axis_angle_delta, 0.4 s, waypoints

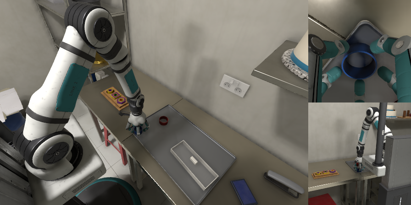R 444 96 835, 0 0 -100, 96 -27 0, 60, tips 0 -38 147, 36 -12 146, 22 30 146, -23 31 146, -35 -11 146. Base. Camera 140 -377 1595, 49 54 -69, 76 -65 3

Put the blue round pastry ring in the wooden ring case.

position: 0.0 0.0 0.0; gripper: 5.2; thumb: 0.0 0.5 0.0; index: -0.4 0.1 0.0; middle: -0.2 -0.3 0.0; ring: 0.2 -0.3 0.0; little: 0.4 0.1 0.0
base: 0.0 0.0 0.0
